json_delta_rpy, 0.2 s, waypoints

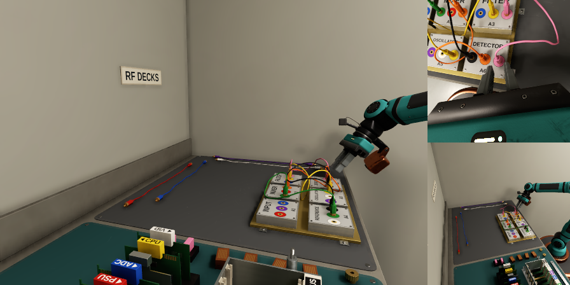R 448 -250 74, 57 23 -79, 36 -93 -1, 21. Base. Camera 520 740 342, 35 -92 -19, -93 -35 -1

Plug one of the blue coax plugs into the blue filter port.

{"arm": {"position": {"x": -32.7, "y": -12.1, "z": 31.1}, "rotation": {"roll": -2.4, "pitch": 6.1, "yaw": -0.1}}}
